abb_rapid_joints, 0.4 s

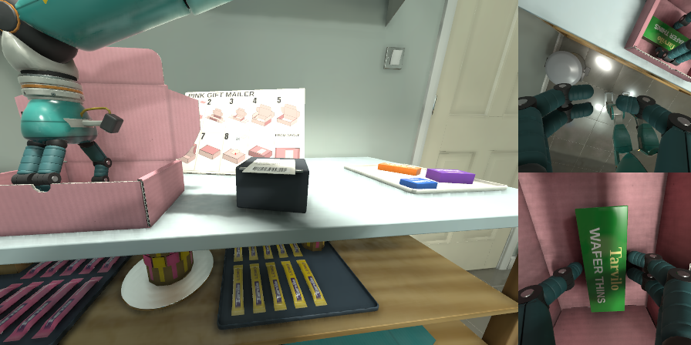R joints 135 20 -106 61 -61 72 84, 553 89 828, 0 0 -100, -93 37 0, 55, tips 0 -36 145, 12 36 146, -12 36 146. L joints 150 97 -103 118 -68 83 -40, 454 277 989, 14 -10 -98, 0 -99 10, 24, tips 0 21 130, 12 -20 131, -12 -20 131. Torso joints 363. Base. Head -28 14. Camera 175 -44 935, 86 -46 -24, -47 -88 0
T_ROB_R: MoveAbsJ [134.5,19.6,-105.8,61.3,-60.6,72.2,84.3], vmax, fine, tool0;
T_ROB_R: g_MoveTo 54.8;
T_ROB_R: Set_thumb [0.0,-36.2,145.2];
T_ROB_R: Set_index [11.5,35.7,146.5];
T_ROB_R: Set_middle [-11.5,35.8,146.5];
T_ROB_L: MoveAbsJ [149.9,96.9,-102.6,118.5,-67.8,83.1,-39.9], vmax, fine, tool0;
T_ROB_L: g_MoveTo 23.8;
T_ROB_L: Set_thumb [0.0,21.0,129.5];
T_ROB_L: Set_index [11.5,-19.8,130.7];
T_ROB_L: Set_middle [-11.5,-20.1,130.9];
Set_torso [363.2];
Set_base [0.0,0.0,0.0];
Set_head [-28.1,14.0];

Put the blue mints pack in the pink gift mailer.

T_ROB_R: MoveAbsJ [136.5,20.5,-104.7,61.7,-59.6,74.3,84.3], vmax, fine, tool0;
T_ROB_R: g_MoveTo 57.1;
T_ROB_R: Set_thumb [0.0,-37.3,145.2];
T_ROB_R: Set_index [11.5,36.7,146.5];
T_ROB_R: Set_middle [-11.5,36.8,146.5];
T_ROB_L: MoveAbsJ [150.0,96.9,-102.6,118.6,-67.8,83.2,-39.9], vmax, fine, tool0;
T_ROB_L: Set_thumb [0.0,20.4,128.9];
T_ROB_L: Set_index [11.5,-20.0,130.8];
T_ROB_L: Set_middle [-11.5,-20.3,131.0];
Set_base [0.0,0.1,0.0];
